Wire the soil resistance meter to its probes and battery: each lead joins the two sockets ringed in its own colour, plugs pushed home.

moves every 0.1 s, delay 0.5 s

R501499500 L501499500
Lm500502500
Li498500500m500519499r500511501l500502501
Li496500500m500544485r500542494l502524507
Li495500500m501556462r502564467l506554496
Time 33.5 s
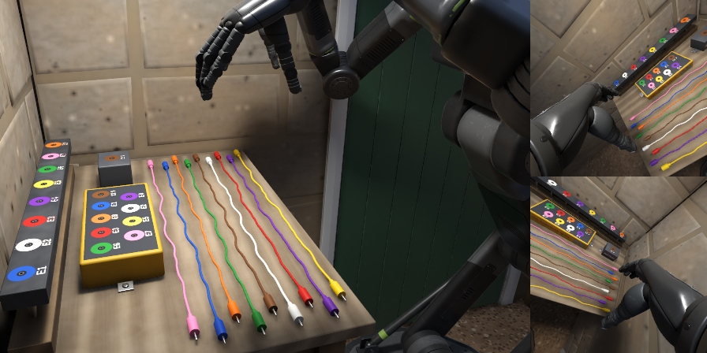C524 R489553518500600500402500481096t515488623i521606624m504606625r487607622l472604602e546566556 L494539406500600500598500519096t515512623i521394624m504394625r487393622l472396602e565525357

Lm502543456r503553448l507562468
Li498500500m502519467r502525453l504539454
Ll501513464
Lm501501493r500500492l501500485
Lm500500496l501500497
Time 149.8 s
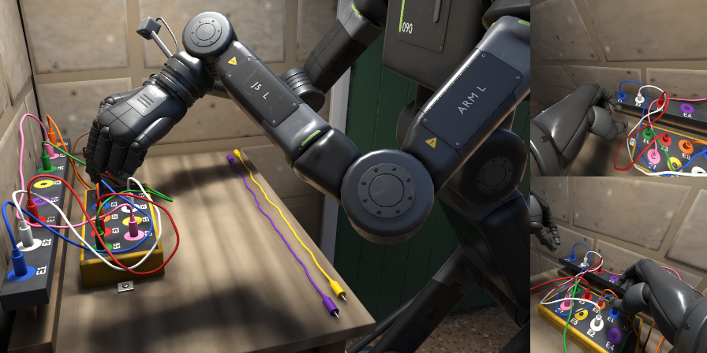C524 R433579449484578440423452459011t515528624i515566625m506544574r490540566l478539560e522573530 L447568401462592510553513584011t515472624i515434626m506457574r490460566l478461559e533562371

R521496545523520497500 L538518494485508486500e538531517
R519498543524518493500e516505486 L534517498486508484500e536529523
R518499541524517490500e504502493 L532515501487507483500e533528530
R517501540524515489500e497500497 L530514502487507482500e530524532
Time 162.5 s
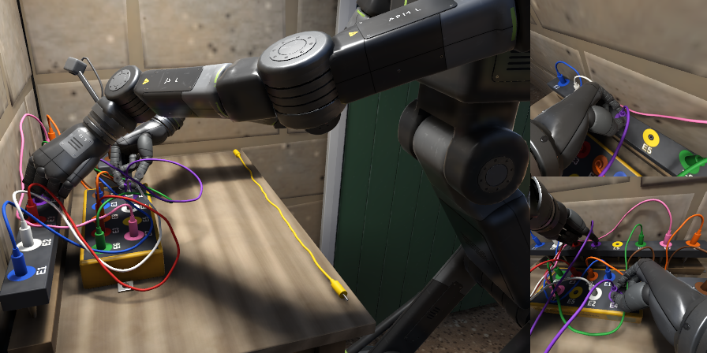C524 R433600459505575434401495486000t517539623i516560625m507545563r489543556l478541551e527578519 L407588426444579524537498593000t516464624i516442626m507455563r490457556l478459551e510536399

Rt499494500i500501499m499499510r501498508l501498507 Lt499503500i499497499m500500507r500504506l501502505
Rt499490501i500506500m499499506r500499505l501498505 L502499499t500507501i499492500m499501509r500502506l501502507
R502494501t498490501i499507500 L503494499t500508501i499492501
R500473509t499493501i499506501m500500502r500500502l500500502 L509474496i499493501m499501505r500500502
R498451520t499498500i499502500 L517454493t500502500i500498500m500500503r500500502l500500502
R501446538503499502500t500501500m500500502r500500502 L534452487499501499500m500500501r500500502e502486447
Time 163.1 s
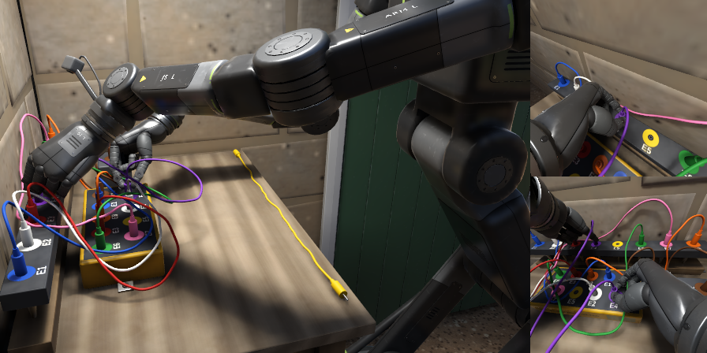C524 R433600458507575435401497486000t516538623i516559625m507544564r490543557l478541552e527578519 L406587426446580524537497593001t515464624i516442626m507455564r490457557l478459552e509534398

R508458550507498505500i500499500m500500502r500500502l501500502 L549466484497502497500i500501500r500500502e508491444
R517473550513497511500i500499500r500499501 L559481483493504493500r500500502e511493449
R524479542516496517500r500499501 L562489485488507488500e511493459
R528484529517496522500 L558493487484510484500e508490471
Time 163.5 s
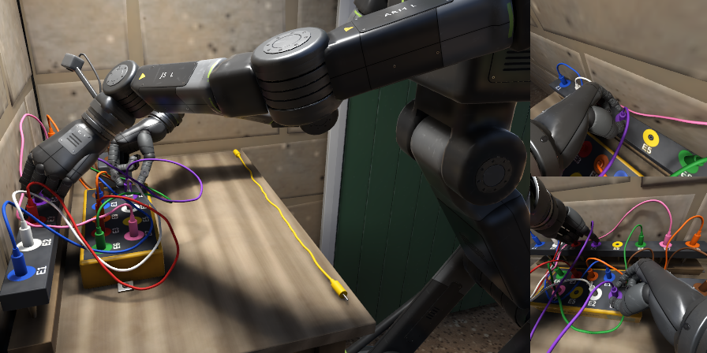C524 R433598459507576435401497486012t515528624i515566625m506543571r490541563l478539557e527578520 L407585426446581524537497593012t515472625i515434626m506456573r490460563l479461558e509533395

R526487520516496523500 L550494489483510483500e504487481
R518492510511497516500 L532496492488507488500
R508496504 L514498496494504494500
hold
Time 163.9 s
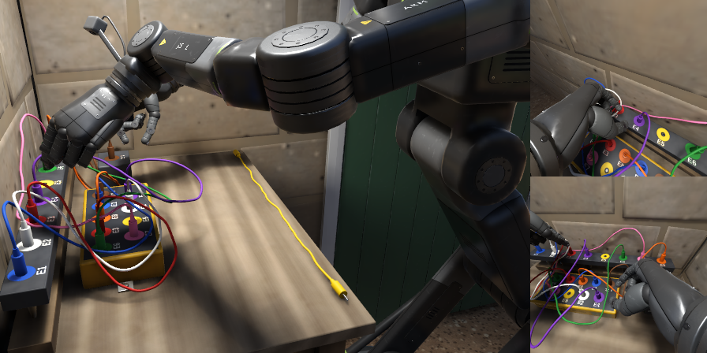C524 R435581476503581441402492484011t515528624i515566625m506543573r490541565l479539560e526575532 L423571420449583522539499592012t515472624i515434626m506456574r490460565l479461559e511529375

hold
hold
L502499500
hold
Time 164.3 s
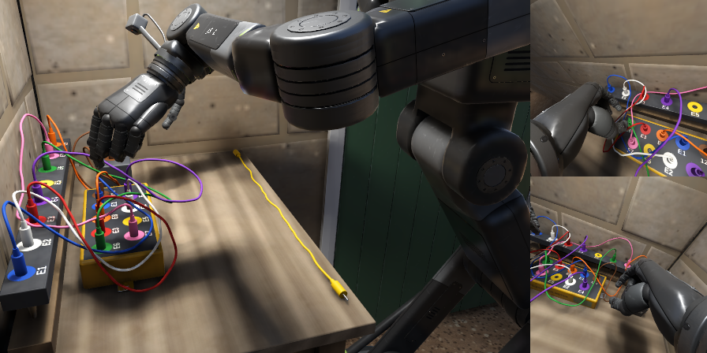C524 R443577486482589458408470476011t515529624i515566625m506543574r490540566l479539560e537576542 L442569416467594510550508586012t515472624i515434626m506456574r490460566l479461560e513525367

L503499500
hold
hold
hold
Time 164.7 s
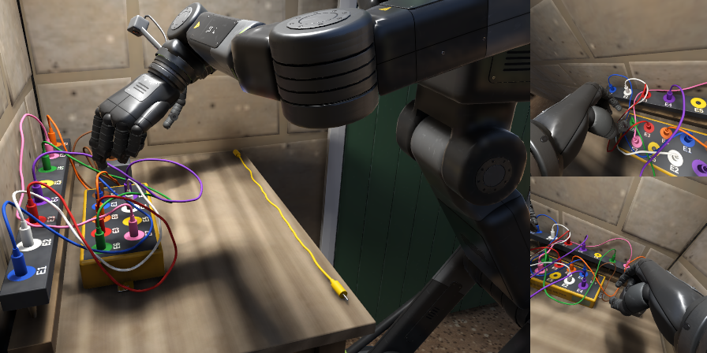C524 R443577486482589459408470475011t515529624i515566625m506543574r490540566l479539560e538576543 L442570416469595509551509586012t515472624i515434626m506456574r490460566l479461560e513525367

Le502509502
Le506525505
L501499500e509539510
Le512545514
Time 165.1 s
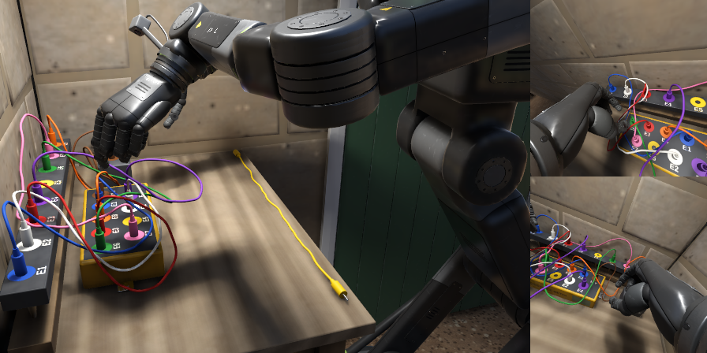C524 R443577486482589459408470475011t515529624i515566625m506543574r490540566l479539560e538576543 L443569416469595509551509586012t515472624i515434626m506456574r490460566l479461560e513525367

L501499499e513544517
Le514541521
Le514539524
Le515537528
Le515535531
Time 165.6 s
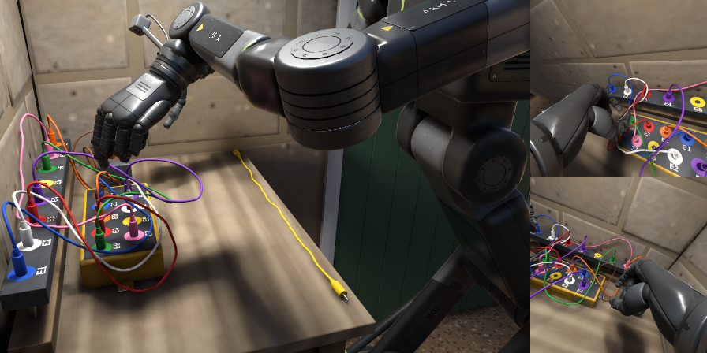C524 R443577486482589459408470475011t515529624i515566625m506543574r490540566l479539560e538575543 L443569416469595509551508585012t515472624i515434626m506456574r490460566l479461560e515533368

Le516531534
Le516529538
Le517525541
Le517522543
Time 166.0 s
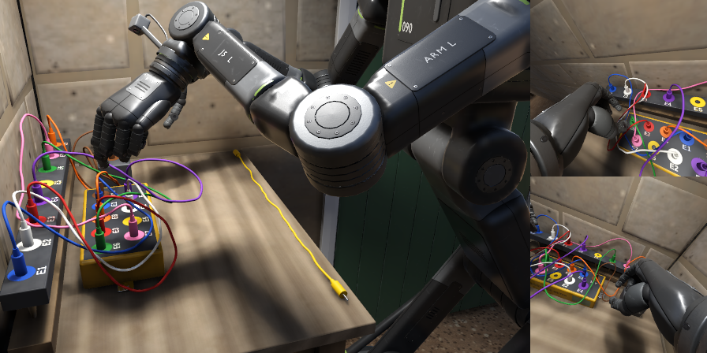C524 R443577486482589459408470475011t515529624i515566625m506543574r490540566l479539560e538575543 L443569416469595509551508585012t515472624i515434626m506456574r490460566l479461560e520548375

Le514515537
hold
hold
L501499498
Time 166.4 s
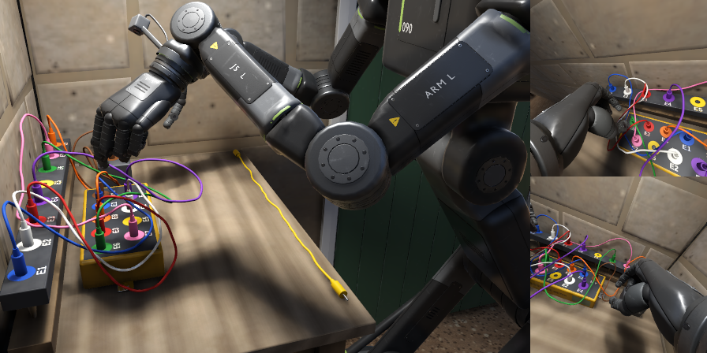C524 R443577486482589459408470475011t515529624i515566625m506543574r490540566l479539560e538575543 L442569416469595510551508585012t515472624i515434626m506456574r490460566l479461560e526560388

hold
hold
R511498503504503508500 L518498492493504496500e502501481
R521498507509505515500 L536497482485510492500e507505465
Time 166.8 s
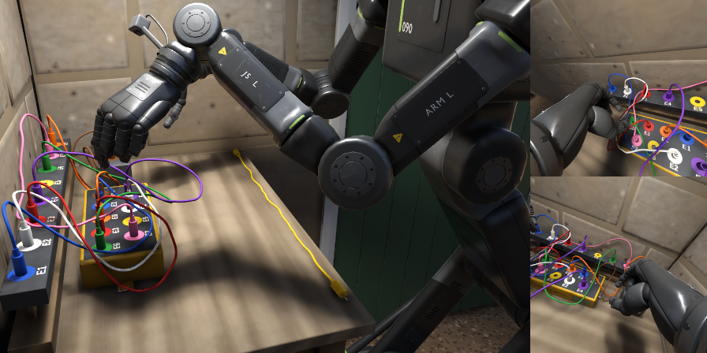C524 R443577486482589459408470475011t515529624i515566625m506543574r490540566l479539560e538575543 L443569416469595509551508585012t515472624i515434626m506456574r490460566l479461560e531567401

R532499512515507518500 L552497472480515491500e517511453
R535500516519508515500 L557499470480517493500e527514453
R534504524521508510500 L560504474481518494500
R532510531523508507500 L563509480482519494500e544518461
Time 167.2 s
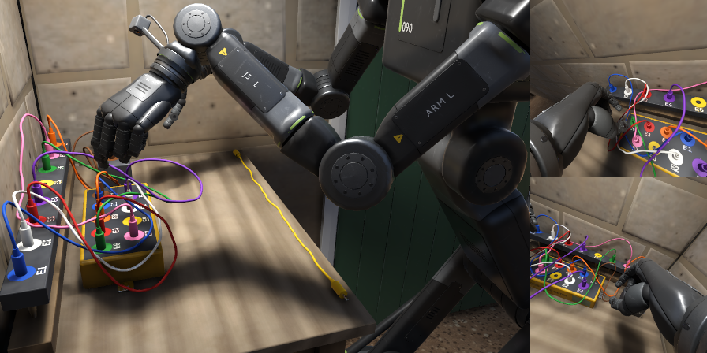C524 R443577486482589459408470475011t515529624i515566625m506543574r490540566l479539560e538575543 L443569416469595509551509586012t515472624i515434626m506456574r490460566l479461560e531567401

R528516537524508505500 L565514487483519493500e553525479
R525519540525507505500 L566517492483518491500e562529497
R522519541525506503500 L566519497482516489500e566529511
R520517540525506501500 L564521500481513488500e566525519
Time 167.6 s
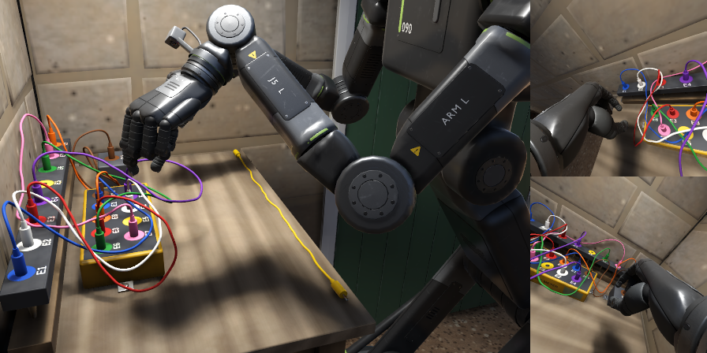C524 R452577491462589476413457476010t515529624i515566625m506543574r490540566l479539560e552579544 L458569407477597493565521573012t515472624i515434626m506456574r490460566l479461560e536570386

R517514536524506496500 L557524505480509485500e555518521
R513511531522506491500 L548527508480504483500e541512522
R511511528522507488500 L537529512480499482500e529508531
R511515526522507488500 L528533513480495481500e526508540
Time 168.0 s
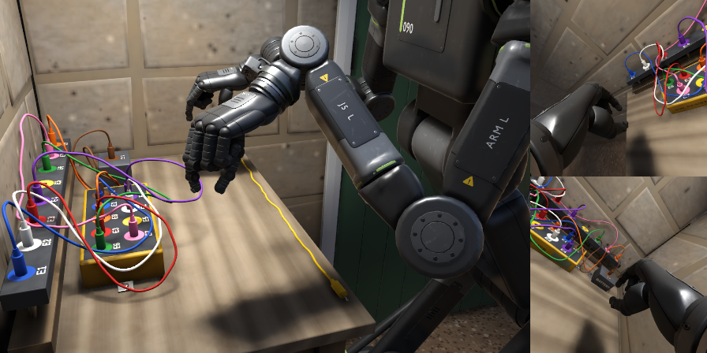C524 R463582505454588507414457472010t515529624i515566625m506543574r490540566l479539560e568578547 L482573401481595476582529550012t515472624i515434626m506456574r490460566l479461560e555579376

R515523526523507489500 L523536512481493481500e528505547
R517531527523505491500 L524540509482493481500e524502535
R518535525520503495500 L526540504485496484500e521500514
R515533520516501498500 L525536499488500488500e513500492
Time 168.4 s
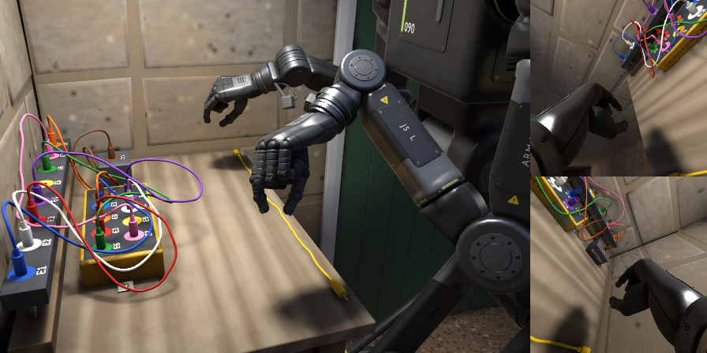C524 R470587521458583537411469466010t515529624i515566625m506543574r490540566l479539560e575575550 L505581402493589454592523531012t515472624i515434626m506456574r490460566l479461560e576586383

R511526514512500500500 L521528496492503492500e512499485
R507519509508500500500 L515519496495503494500
R504511505505500500500 L509510498497502497500
hold
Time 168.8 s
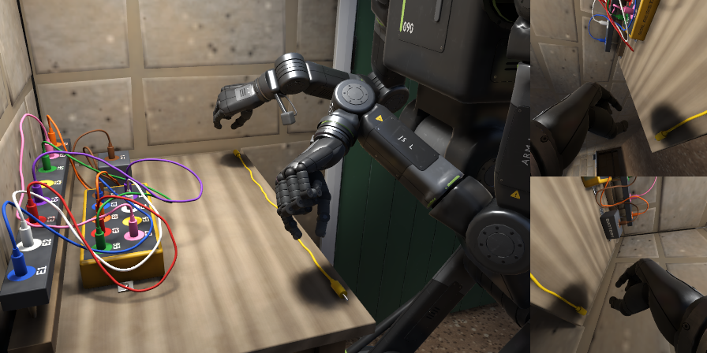C524 R476595532473573563405492468010t515529624i515566625m506543574r490540566l479539560e576575551 L516594405518573434594508534012t515472624i515434626m506456574r490460566l479461560e587588398

hold
hold
R499499499 L499500498
hold
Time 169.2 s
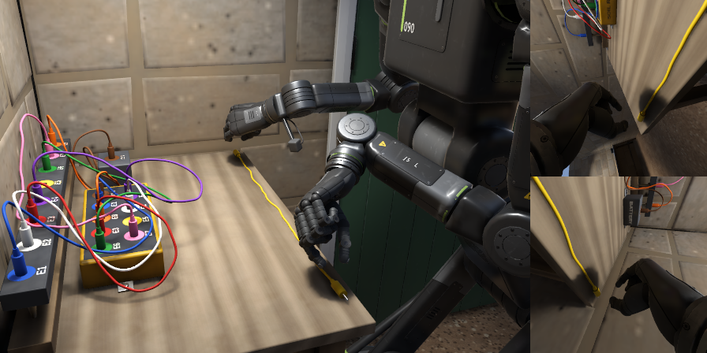C524 R481605539474561575405499468010t515529624i515566625m506543574r490540566l479539560e582573552 L525605405525561425595501532012t515472624i515434626m506456574r490460566l479461560e591588395

hold
R498499499 L498500498
R497500499 L496501498
hold
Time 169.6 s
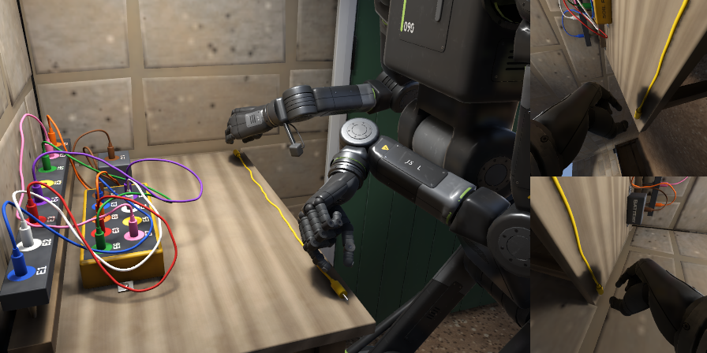C524 R481606540474560576405500468010t515529624i515566625m506543574r490540566l479539560e583573552 L526606405525560424595501531012t515472624i515434626m506456574r490460566l479461560e592587395

hold
hold
R499500499 L500501499
R499506499 L500506499500499499500
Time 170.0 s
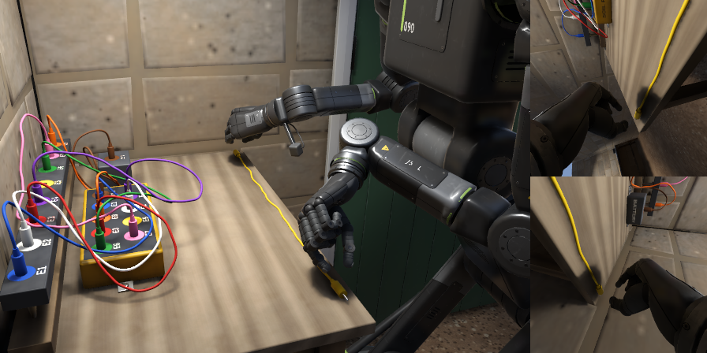C524 R481606540474560576405499468010t515529624i515566625m506543574r490540566l479539560e583573552 L526606404525560424595501531012t515472624i515434626m506456574r490460566l479461560e592587395

R498512500500499500500 L500513498500498499500
R498517500 L499517499500497500500e505500507
R498518500500498500500 L499518499500497500500e506500508
R499516499 L499515500
R499512499 L499512499
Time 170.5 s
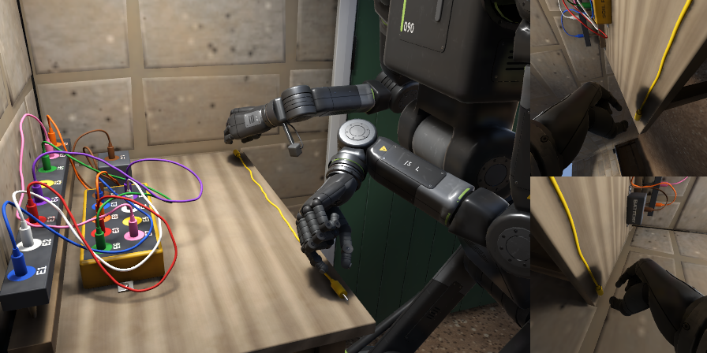C524 R481606540474560576405500468010t515529624i515566625m506543574r490540566l479539560e582573551 L525606404525560424595501532012t515472624i515434626m506456574r490460566l479461560e592587395

R498508498 L499509498
R497505498 L498506498
R498503498 L498503498
L498501499
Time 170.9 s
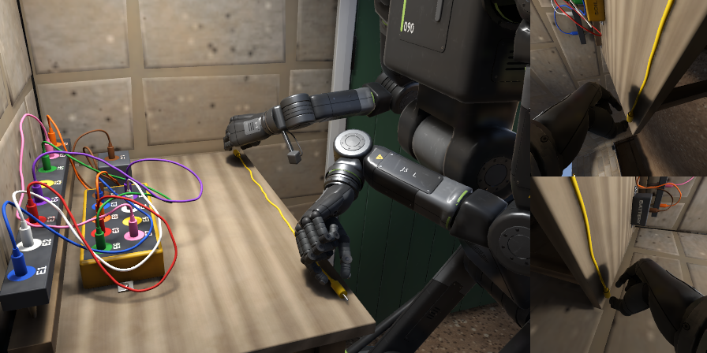C524 R480612540474560575405499467010t515529624i515566625m506543574r490540566l479539560e583574551 L526612404528560425594500535012t515472624i515434626m506456574r490460566l479461560e593587397

L499501499501500500500
R499500499 Lt501499500
Ri500499500
Rt501504500i500495500 Lt501494500i501506500
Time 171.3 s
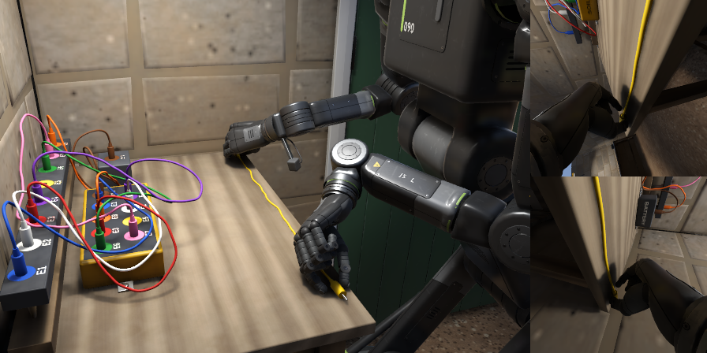C524 R480616540473560575406499466010t515529624i515566625m506543574r490540566l479539560e583574550 L525616404528560425594500535012t515472624i515434626m506456574r490460566l479461560e593587397

hold
Ri501495500 Lt501494500i501506500
Rt501504500i501494500 Lt501494500i501508500
Rt501504500i501493500 Li501509499
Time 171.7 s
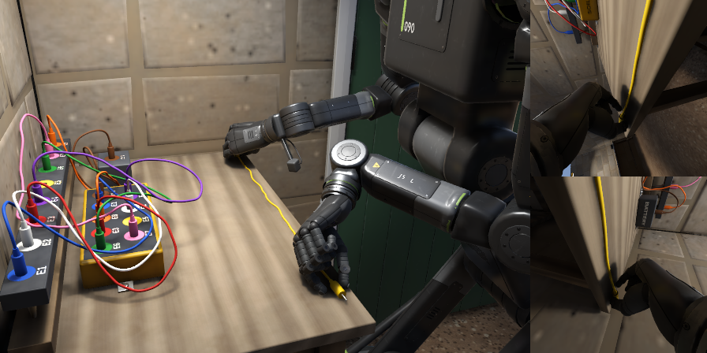C524 R480616540473560575406499467010t514529624i515566625m506543574r490540566l479539560e583575549 L525616404528560425594500535012t514472625i515435626m506456574r490460566l479461560e593587397

Rt501504500i501493499 Lt500494500i501510499
Rt500504500i501491499 Lt501496498i502510497
Rt500503499i501493498 Lt502489496i503515495m500500498r500500498l500500498
Rt501509497i502487496m500500498r500500498l500500498 Lt502483493i504521491m500500497r500500497
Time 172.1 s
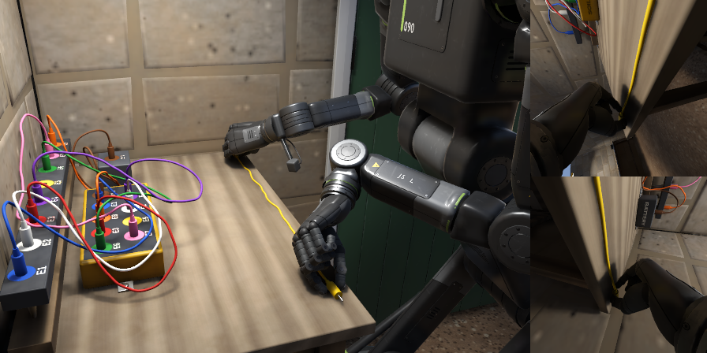C524 R479616540473560575406499466006t514532624i515563626m506543574r490540566l479539560e583575549 L525616404528560425594501535005t514467625i515437626m506456574r490460566l479461560e593587397

Rt502516494i503482493m500500497r500500497l500500497 Lt502482493i504522491m500500497l501500497
Rt502517494i503481493 Lm500500497r500500497
Rt502517494i503480492m500500497r500500497l501500497 Lm500500497r500500497l501499497
Rm500500497r500500497 Lm500500497
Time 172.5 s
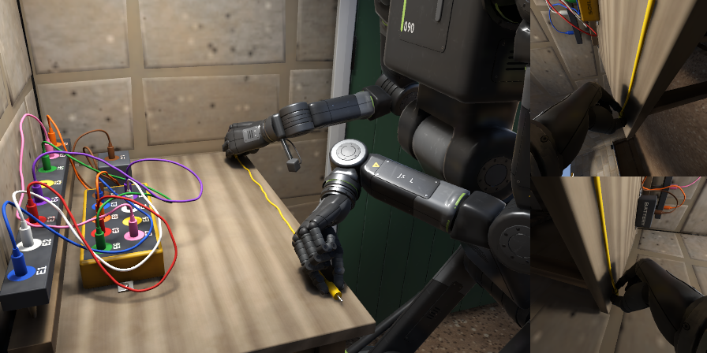C524 R479616540473560575406499466002t515534625i515560627m506543574r490540566l479539560e583575549 L525616404528560425594501535002t515465625i515440627m506456574r490460566l479461560e593588397

Rm500500497l501501498 Lm500500497r500500497l500500498
Rm500500497r500500497l500500498 Lm500500497r499500497l500500498
R500497499498501499500 L500497500502500499500
R499475495490505500500t502516495i504482493m500500497r500501497l500500498 L498478502509502501500t502484495i504521492m500500497r500499498l500499498
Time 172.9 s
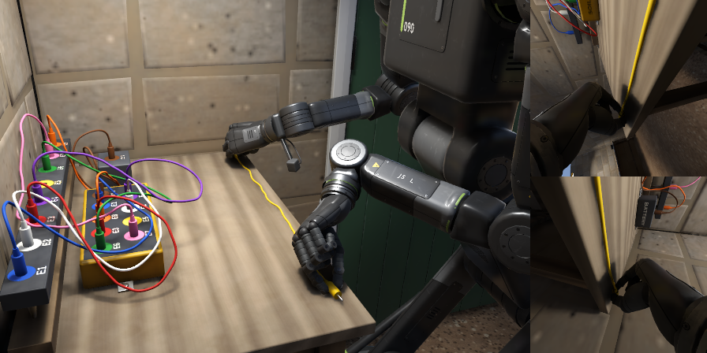C524 R479616540473560575406499466001t515535624i516558626m506543571r490540563l479539557e583575549 L525616404528560425594501535000t515464624i515441627m506456571r491460562l479461556e593588397

R496451489481509502500 L494455505518503503500
R489437478475512502500t502513496i503485495m500500497r500501498l500501498 L486445505523505505500t501489497i502515495m500500497r500499498l500499498
R481441468474513499500t502512496i501486495m500500497r500501498e457518480 L478450504524506507500t501487496i500515495m500499498r499499499e486501503
R471448459476513497500t502513496i500485495m500501498 L469458503524507510500t502486495i501516494m500499498l500499499e480502502
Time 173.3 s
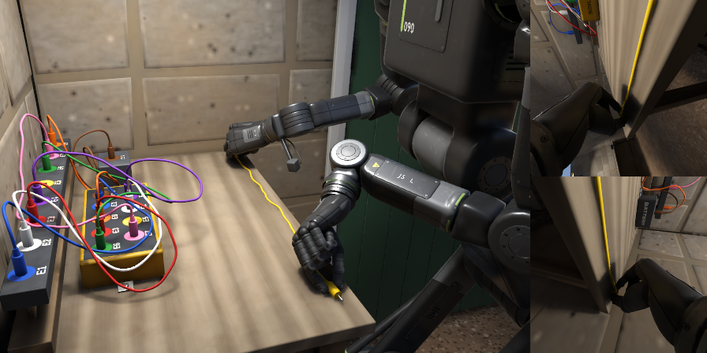C524 R479616540473560575406499466001t515535624i515558626m506544568r490540560l479540554e583575549 L525616404528560425594501535000t515464624i515441626m506456567r490460559l479460554e593588397

R462454453478512496500t502512496i500486495r499501499l500501499 L464463503523507511500t502483494i502518493r500498499e478501502
R455460452480511498500t502508498i500491497m500501499r499502499 L460468502522508512500t503483494e477500503
R450462455480511502500t502507498i501492497m500501500r499501500l500501500 L457469501522509512500t503484495i503517494e475499502
R447467458479511506500m500500501r500500501e437495455 L455472501522510509500i503517494e469498502
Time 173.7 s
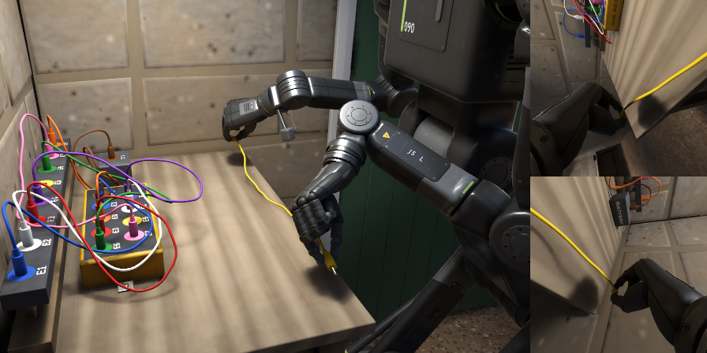C524 R478600535480577561403491479001t515535624i518558626m506544565r490541557l479540552e580576548 L522601407522577439595497531001t515465625i517442626m506456564r490459557l479459552e593587398

R445469458477510509500t501509497e445488470 L453472503523512506500e457496496
R445473457475509511500t501510497i501490497e453484483 L451475508523512500500e442490486
R447477454474509512500t502512496i502489496r500501500e460483489 L450476514523510495500e432483478
R453482448473509510500t501513496i502487496m500500499r500501499e466483489 L448478520523507493500e432477476
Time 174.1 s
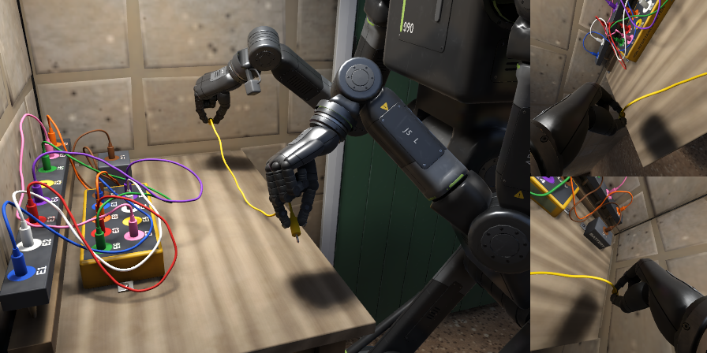C524 R464584517490592539400491497002t515534624i516558626m506545563r490543556l478541551e553583533 L507588409505593464598503521002t515465624i516442626m506455563r490457556l478458551e585588399

R457487442472510508500t501514495i502486495e467481491 L445480524524504493500e438472475
R463492438473510504500t502515495i503484495l500500499e467479492 L443484525525502496500e450472474
R466497436474510501500e466477492 L443488525526501499500e461473473
R465501435476510500500e465474489 L443497523526500502500e473478474
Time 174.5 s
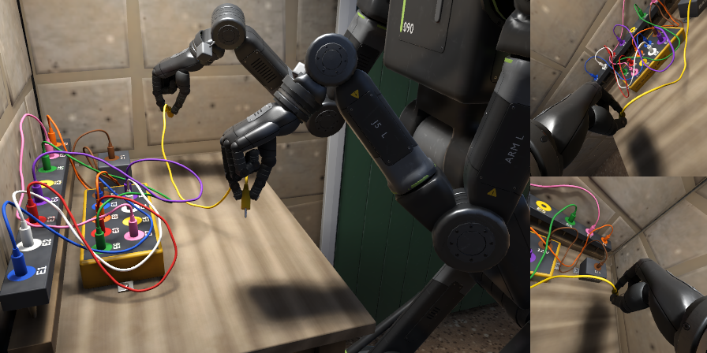C524 R443573500483598512403482514002t515534624i516558626m506545564r490542557l478542552e531580520 L489579412497600492600504508002t515465625i516442626m506455563r490457556l478458551e570586397

R462504437477509499500i502484494e465470487 L445509520526501503500e482482477
R457506442479508500500e465466485 L449526516523501504500e490487480
R453509449481508501500e469466479 L456541512519502503500e494490482
R458516462485507502500e480476476 L469547506513501503500e498492483
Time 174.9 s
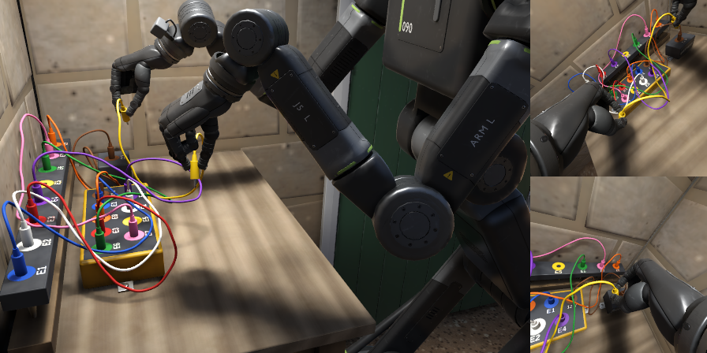C524 R427569477475595481407482533001t515535624i516558626m507545563r490543556l478542551e518573516 L468572422505597523600495502002t515465625i516442626m506455563r490457556l478458551e546577388

R469522475489505502500 L482544501508501502500e500494485
R483526488 L492536498504500502500e502498491
R494524496497501501500 L498527499502500501500
R500516500 L500515500
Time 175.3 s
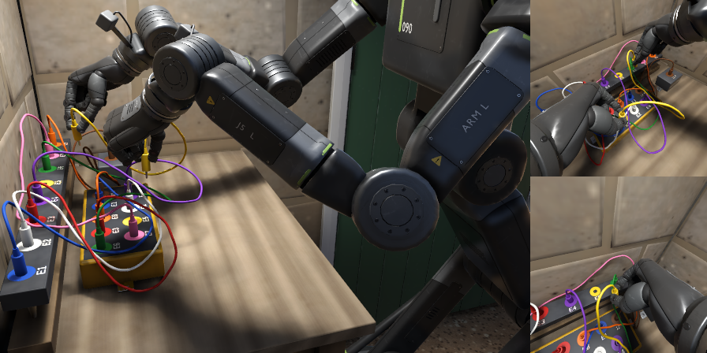C524 R411570453473586458412495547001t515535624i517558626m507545563r490543556l478542551e504561511 L448576430503586551600498499002t515465625i516442626m506455563r490457556l478458551e537569379

Rt502510497i501489496 L501507501
Rt502507498i500493497
Rm500500501r500500501l501500501
hold
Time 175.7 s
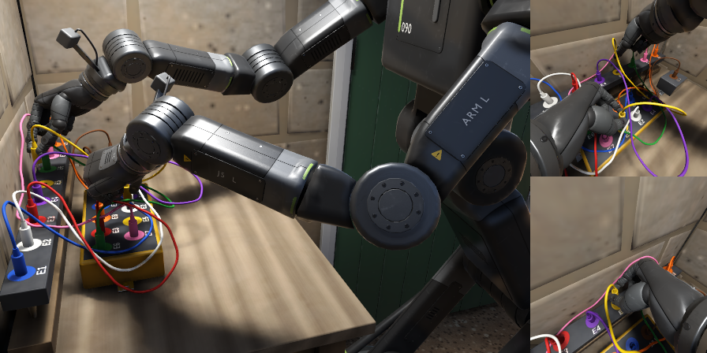C524 R400577443469580449415500552001t515535624i517558626m507545563r490543556l478542551e499554502 L440590431502580560600500497002t515465625i516442626m506455563r490457556l478458551e536566374

Ri501492498m500500502
Rt499507498i501491497r500499501l501499501
R503499502
hold
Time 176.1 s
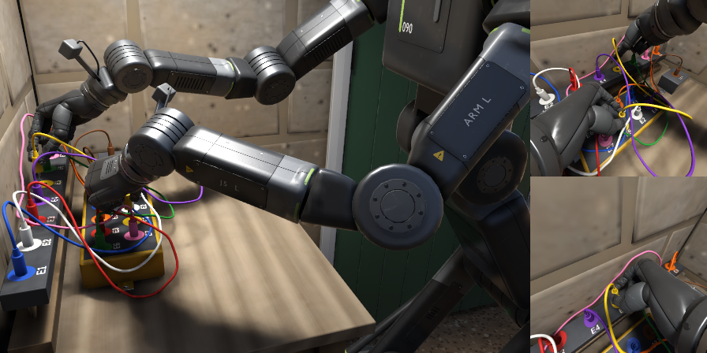C524 R400580443468580449415500553002t516534624i516558626m507545563r490543556l478542551e500556502 L440593431501580560600500498002t515465625i516442626m506455563r490457556l478458551e537567374

hold
hold
R501500501 L502501501
R501503502 L503503502
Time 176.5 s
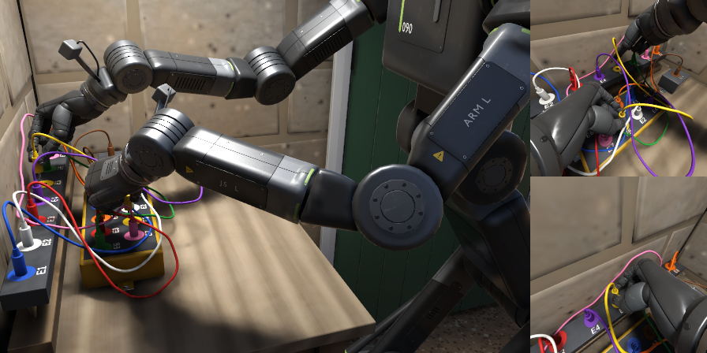C524 R400580443468580449415500553002t515534624i516558626m507545565r490542557l479541552e500556502 L440593431501580560600500498002t515465625i516442626m506455563r490457556l478458551e537567374

R501505503499500499500 L504505503
R500505503 L503505503
R500504502 L502505502
R501504501 L502504501
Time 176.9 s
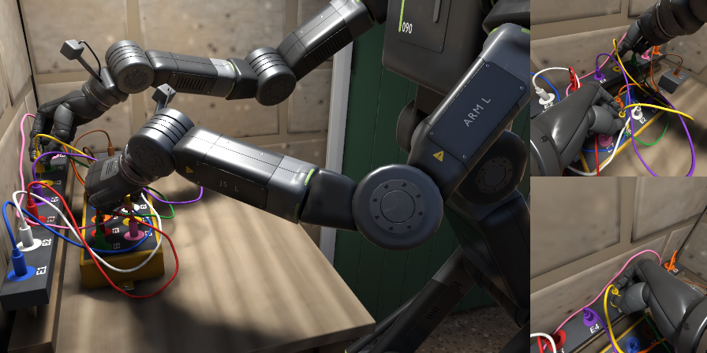C524 R400581444468580449415500553002t514534624i516558626m507545565r490542558l479541552e500556502 L440593431501580560600500497002t515465625i516442626m506455563r490457556l478458551e537567374

R501504501 L501504501
R501504500 L501505501
R501504500 L501505500
R501505500 L501505500
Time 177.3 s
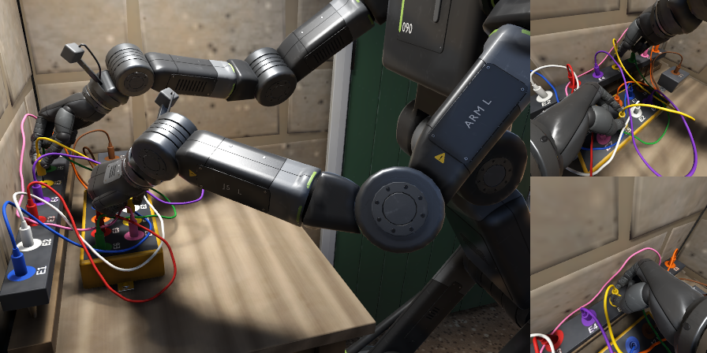C524 R400582444469580448415501553002t514534624i516558626m507545565r490542558l479541552e500557503 L441595432501580560600500497002t515465625i516442626m506455563r490457556l478458551e538568375

Rt501508498i502491498 L501504500
Rt501509498i502489497m500500499l500501500
Rt501511497i502488496r500501499l500501499
Rt501513496i502486495m500500498
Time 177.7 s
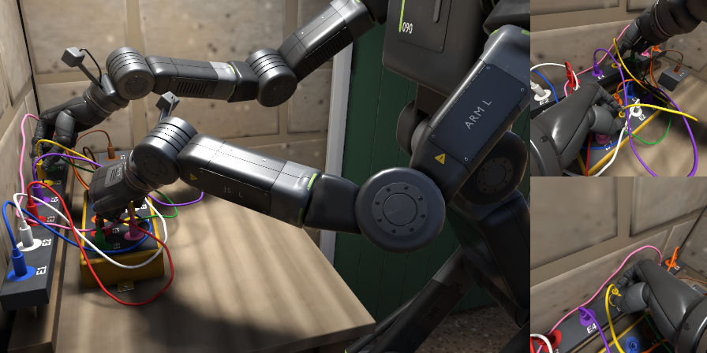C524 R400584444469580448415501553002t515534624i516558626m507545565r490542558l479541552e500557502 L441596432501580560600501497002t515465625i516442626m506455563r490457556l478458551e538568375

Rt501514496i502485495
R501503501501500500500t502524491i504476490m499500500 L501504500501500499500t502475490i505527488m500500501r499500501l500500501
R501504500502500500500t504536483i507465480m500500501 L501506499502500498500t504463481i508538478
R501506500t505539480i508463477 L501508499502500497500t505462480i509539477
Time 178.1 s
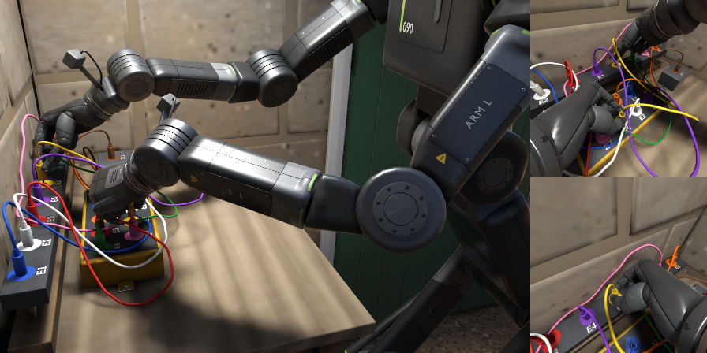C524 R400585444469579448415501552002t516533625i516557626m507545565r490542558l479541552e501557502 L441597432501580560600501497002t515465625i516442626m506455563r490457556l478458551e538568375

R501508500i508463477m500500499 L501510499t505462480
R501510500r500500499 L502512499i508539476m500500499
R501510500i508463477 L502514499t505462480i509540476
R502512500501500499500t504539480 L503516499
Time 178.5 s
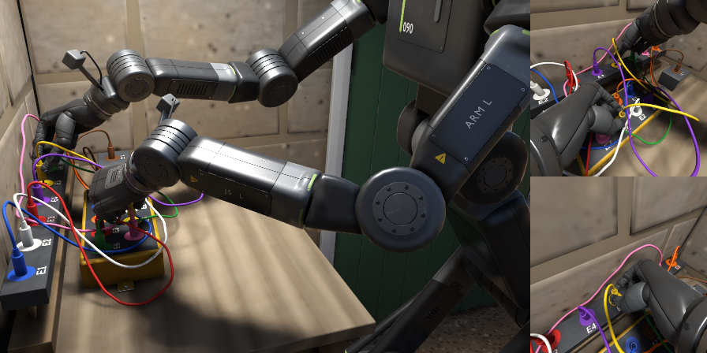C524 R400585444469580448415500552001t516534625i516556626m506545563r490543557l478542551e501557502 L441597432501580560600501497001t515465625i516443626m506455563r490457556l478458551e538568375

R502513500 L503516499
R501515500 L503518498
R501517500 L503520498
R501518501 L503520498
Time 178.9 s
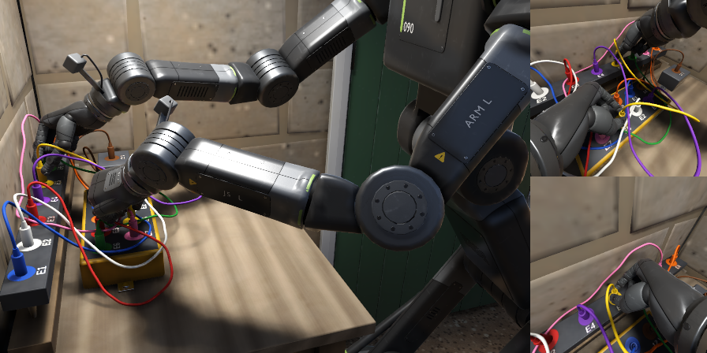C524 R400586444468580449415499552001t516534624i516556626m506545563r490543556l478542551e501557502 L441598432502579561600500497000t515464624i516442626m506455563r490457556l478458551e537568376

hold
hold
R501506500t504538481 L504520498t504459477i509543473l500500499
R501500500t502530487i505471485m500500502r500499502l500500501 Lt505457475i510544471
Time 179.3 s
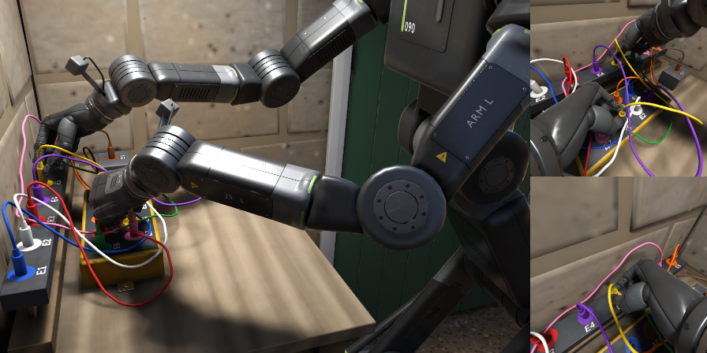C524 R401587445468580449415499552001t516534624i516556626m506545563r490543556l478542551e501557502 L441599432501579561600501497000t516464624i516442626m506455563r490457556l478458551e538568376

R500499500t500511496i502490495m500499504r500499504l501498505 L504520498i510545470r500500499
Rt499497500i499505499m500499509r500498508 L505520498
Rt499495500i498506499m500499506r500498507l501498507 L505521497
Ri498506499r500499506
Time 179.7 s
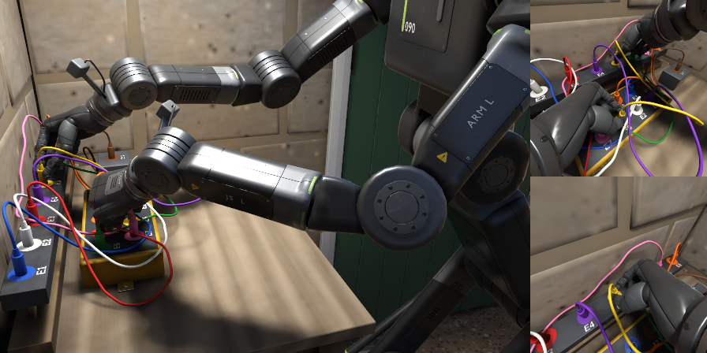C524 R401587444467580449415498552001t517535624i516556626m506545563r490543556l478542551e501558502 L441599432501579561600501497000t517464624i516442626m506455563r490457556l478458551e538568376

Rt499496500i499504500m500500502r499500504l500500503
Rt500499500i500501500m500500502r499500504
Rm500500502
Rm500500502
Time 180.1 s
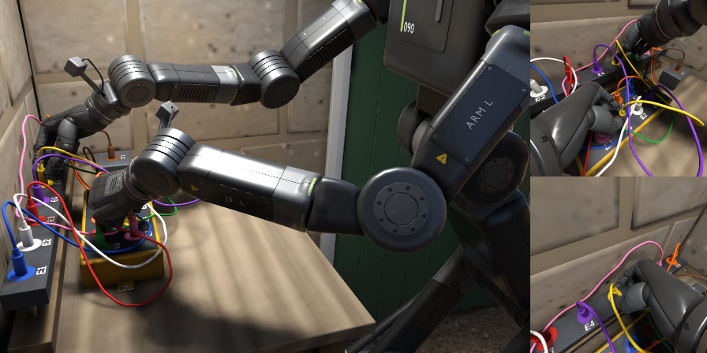C524 R401587444469581450415500552002t516534624i516560625m506543569r490541562l479540556e501558501 L441599432501579561600501497000t518463624i516442626m506455563r490457555l478458550e538568376

Rm500500502
hold
Rr500501500
R497501499r501501500
